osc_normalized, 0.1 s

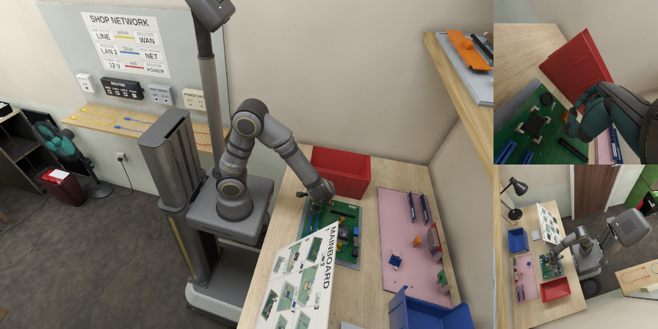R 397 129 58, 22 8 -97, 15 98 12, 8, tips 14 25 90, 15 52 92, 5 38 52. Base. Camera 313 -545 839, -25 68 -69, 95 32 -3

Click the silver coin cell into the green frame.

[-0.063, 0.026, -0.020, -0.030, 0.076, 0.061, 1.00, 0.000, 0.000, 0.000, 0.000, 0.000, 0.000, 0.000, 0.000, 0.000, 0.000, 0.000, 0.000]
